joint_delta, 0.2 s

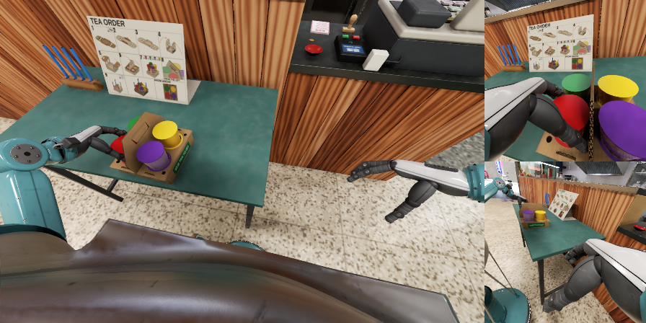R joints 6 41 22 129 93 -98 3, 323 -255 172, -34 41 -85, 77 64 0, 91, tips 15 -7 124, 21 100 125, 4 100 125. L joints -9 22 47 124 54 -80 23, 378 450 101, 29 -45 -85, -84 -54 0, 94, tips 15 9 124, 21 -100 125, 4 -100 126. Torso joints 274. Base. Camera 147 13 532, 50 10 -86, 20 -98 0

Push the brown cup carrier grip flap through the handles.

R500500500500500500500501t500500500i500500500m500500500 L500519523504522480508497t500498500i500500500m500500500 B500500500
